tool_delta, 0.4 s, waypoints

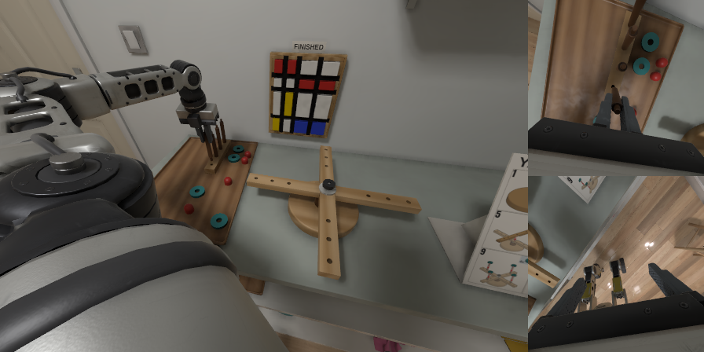R 361 204 -8, 0 100 0, 65 0 -76, 110. L -198 327 568, 2 98 17, 100 0 -9, 15. Base. Head 49 41. Camera 473, 0 66 75, 100 0 0

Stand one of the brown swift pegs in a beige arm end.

R500500500 L494648456497500520485 B500500500
